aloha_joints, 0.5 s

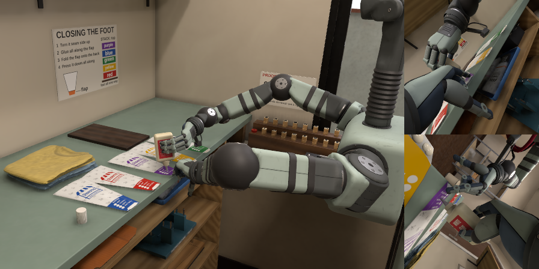R joints 111 7 28 64 -51 -19 -129, 628 87 880, 71 64 -28, -67 75 2, 23, tips 12 18 105, 17 54 106, 4 53 106, -11 53 102. L joints 113 46 48 119 -1 32 -72, 556 91 788, 44 -25 -86, -74 44 -50, 61, tips 12 10 103, 13 -89 104, 5 -37 63, -9 -34 55. Torso joints 533. Base. Camera 78 1017 1331, 39 -85 -35, -90 -43 4
[1.979, 0.808, 0.830, 2.075, -0.009, 0.566, -1.259, 0.75, 0.012, 0.010, 0.103, 0.013, -0.089, 0.104, 0.005, -0.037, 0.063, -0.009, -0.034, 0.055, 1.937, 0.122, 0.490, 1.121, -0.886, -0.334, -2.250, 0.29, 0.012, 0.018, 0.105, 0.017, 0.054, 0.106, 0.004, 0.053, 0.106, -0.011, 0.053, 0.102, 0.533, 0.000, 0.000, 0.000]

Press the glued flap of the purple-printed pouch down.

[1.979, 0.809, 0.825, 2.074, -0.014, 0.565, -1.260, 0.75, 0.013, 0.010, 0.104, 0.013, -0.088, 0.104, 0.005, -0.037, 0.063, -0.009, -0.033, 0.056, 1.935, 0.122, 0.488, 1.121, -0.884, -0.336, -2.250, 0.10, 0.013, 0.033, 0.102, 0.017, 0.046, 0.103, 0.003, 0.049, 0.104, -0.011, 0.052, 0.102, 0.533, 0.000, 0.000, 0.000]
